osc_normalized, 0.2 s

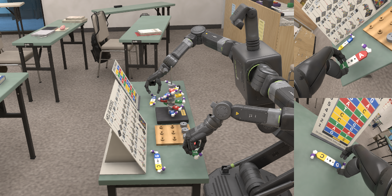R 556 -273 55, 0 0 -100, 98 -18 0, 38, tips 15 20 125, 24 73 125, 7 74 126, -10 41 66, -22 39 59. L 390 426 77, 0 0 -100, -100 1 0, 21, tips 15 -27 124, 24 -63 125, 6 -63 125, -10 -40 61, -21 -39 55. Base. Camera 553 1537 821, 2 -91 -41, -100 -1 -3

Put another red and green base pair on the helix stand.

[0.000, 0.000, 0.000, 0.000, 0.000, 0.000, 0.19, 0.000, 0.000, 0.000, 0.000, 0.000, 0.000, 0.000, 0.000, 0.000, 0.000, 0.000, 0.000, 0.000, 0.000, 0.000, 0.018, -0.154, 0.110, 0.000, -0.001, 0.095, 0.87, 0.000, 0.000, 0.000, 0.000, 0.000, 0.000, 0.000, 0.000, 0.000, 0.001, 0.001, -0.015, -0.004, 0.000, -0.008, 0.000, 0.000, 0.000]
